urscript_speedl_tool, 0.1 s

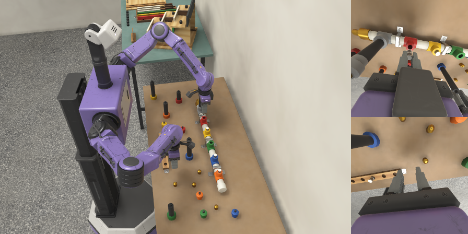R -56 1243 981, 0 100 0, 13 0 -99, 34. L 109 1207 1318, -1 100 0, 13 0 -99, 14. Base. Camera 2146, -3 69 72, 100 4 0

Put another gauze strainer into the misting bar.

speedl(in_tool([0.000, 0.000, 0.000, 0.00, 0.00, 0.00]), a=5) # right
rq_move(163) # right
speedl(in_tool([0.003, 0.004, 0.022, 0.00, 0.00, 0.00]), a=5) # left
rq_move(225) # left
set_base([0.000, 0.000, 0.00])
